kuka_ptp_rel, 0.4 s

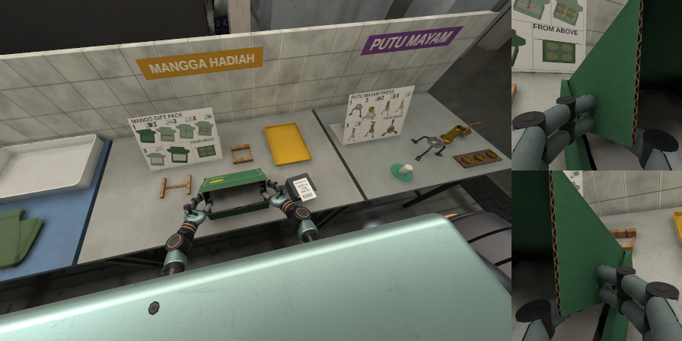R joints -20 -2 88 97 -23 -7, 473 -131 129, 87 39 -29, 35 -92 -18, 0, tips 0 -7 146, 12 8 146, -12 8 146. L joints -21 -1 88 99 -23 -7, 471 142 129, 88 -38 -29, -34 -92 18, 0, tips 0 6 146, 12 -9 145, -12 -9 145. Torso joints 927. Base. Head -12 58. Camera 119 -15 854, 52 -11 -85, -21 -98 0

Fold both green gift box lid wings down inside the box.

R: PTP_REL {A1 0.14, A2 0.08, A3 -0.44, A4 0.94, A5 -0.17, A6 -1.30}
L: PTP_REL {A1 0.09, A2 0.15, A3 -0.38, A4 1.15, A5 -0.20, A6 -1.11}
L: GRIP(6.0)
L: SET_thumb({thumb_x 0.0, thumb_y 21.0, thumb_z 9.4})
L: SET_index({index_x 0.0, index_y -16.0, index_z 5.1})
L: SET_middle({middle_x 0.0, middle_y -15.9, middle_z 4.6})
